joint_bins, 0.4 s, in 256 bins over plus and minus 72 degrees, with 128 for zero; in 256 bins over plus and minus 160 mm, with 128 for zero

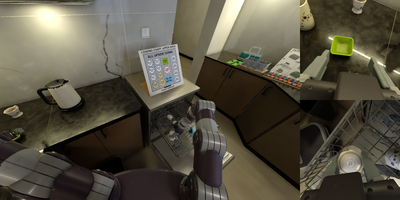R joints 14 59 16 85 -138 -37 50, 466 -197 654, -3 42 -91, 98 -17 -12, 53. L joints 76 41 2 86 -96 -21 79, 286 781 939, 51 60 -61, 76 -65 -1, 94. Torso joints 583. Base. Head 0 43. Camera 24 1 1464, 73 0 -68, 0 -100 0

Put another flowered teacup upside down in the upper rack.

128 131 129 125 129 129 126 117 127 139 124 119 120 131 139 254 128 128 128 128 128 128
